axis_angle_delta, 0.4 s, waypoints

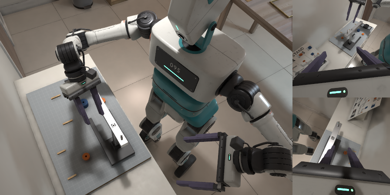R 455 -106 298, 10 47 -88, 99 1 12, 54. L 362 248 379, 37 -64 -67, -84 -54 5, 128. Base. Camera 642 301 1095, -41 -35 -84, -72 70 6

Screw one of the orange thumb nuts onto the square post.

right position: 6.1 0.3 -7.6; rotation: -0.59 -0.17 0.79 29.0
left position: 0.0 0.0 0.0
base: 0.0 0.0 0.0
